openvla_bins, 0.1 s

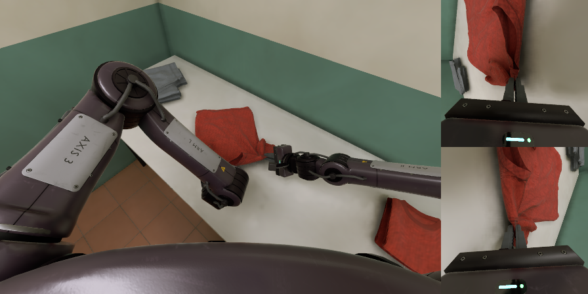R 201 41 709, -34 -10 93, -15 -98 -16, 4. L -30 96 661, -9 -14 99, 15 98 16, 3. Base. Head 0 54. Camera 636, 0 -58 -82

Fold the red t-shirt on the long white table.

129 133 127 130 128 128 14 129 133 127 128 128 128 2 128 128 128 128 128
